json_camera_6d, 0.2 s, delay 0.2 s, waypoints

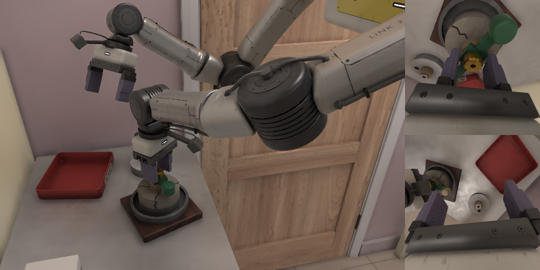R -230 -105 822, -26 96 11, -83 -28 48, 94. L -106 83 804, 0 86 51, -54 43 -72, 41. Base. Camera 611, 0 -86 -51
{"right": {"position": [-0.230, -0.105, 0.822], "rotation": [-0.488, -0.028, -0.872, -0.834, -0.280, 0.475], "gripper": 0.094}, "left": {"position": [-0.106, 0.083, 0.804], "rotation": [0.841, 0.273, -0.468, -0.541, 0.426, -0.725], "gripper": 0.041}, "base": [0.000, 0.000, 0.000]}

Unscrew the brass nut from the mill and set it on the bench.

{"right": {"position": [-0.230, -0.104, 0.822], "rotation": [-0.488, -0.029, -0.872, -0.834, -0.280, 0.476], "gripper": 0.094}, "left": {"position": [-0.106, 0.083, 0.803], "rotation": [0.845, 0.269, -0.462, -0.535, 0.427, -0.729], "gripper": 0.021}, "base": [-0.001, 0.000, 0.000]}
